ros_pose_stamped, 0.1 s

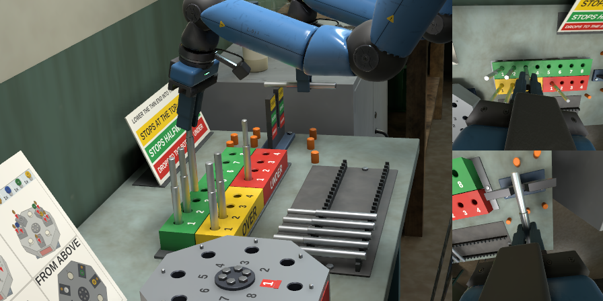R 429 -348 153, 0 0 -100, -10 -99 0, 14. L 605 38 207, 25 -8 -96, -31 -95 0, 12. Base. Camera 219 1328 681, 22 -90 -37, -98 -21 -8
right_pose: {position: {x: 0.4287, y: -0.3481, z: 0.1533}, orientation: {x: 0.999, y: -0.052, z: 0.000, w: 0.000}}
right_gripper: {position: 0.0140}
left_pose: {position: {x: 0.6049, y: 0.0378, z: 0.2074}, orientation: {x: 0.979, y: -0.154, z: 0.132, w: 0.021}}
left_gripper: {position: 0.0115}
base: {forward: 0.0000, left: 0.0000, turn_left: 0.000}

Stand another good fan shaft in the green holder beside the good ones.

right_pose: {position: {x: 0.4290, y: -0.3481, z: 0.1500}, orientation: {x: 0.999, y: -0.052, z: 0.000, w: 0.000}}
right_gripper: {position: 0.0000}
left_pose: {position: {x: 0.6041, y: 0.0378, z: 0.2060}, orientation: {x: 0.979, y: -0.154, z: 0.133, w: 0.021}}
left_gripper: {position: 0.0077}
base: {forward: 0.0001, left: 0.0000, turn_left: 0.000}
